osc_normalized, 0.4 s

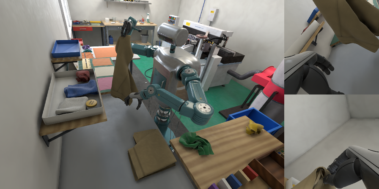R 397 -99 631, 51 57 -64, 28 59 75, 0, tips 15 36 125, 21 50 126, 4 51 126. L 420 180 243, 16 -5 -99, -68 72 -15, 60, tips 15 -9 125, 21 -85 125, 4 -84 125. Base. Camera 667 834 860, -35 -73 -59, -92 38 7

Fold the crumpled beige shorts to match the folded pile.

[0.000, 0.030, 0.217, 0.041, -0.024, 0.023, 1.00, 0.000, 0.000, 0.000, 0.000, 0.000, 0.000, 0.000, 0.000, 0.000, 0.000, 0.000, 0.000, 0.000, 0.000, 0.000, -0.24, 0.000, 0.000, 0.000, 0.000, 0.000, 0.000, 0.000, 0.000, 0.000, 0.000, 0.000, 0.000]
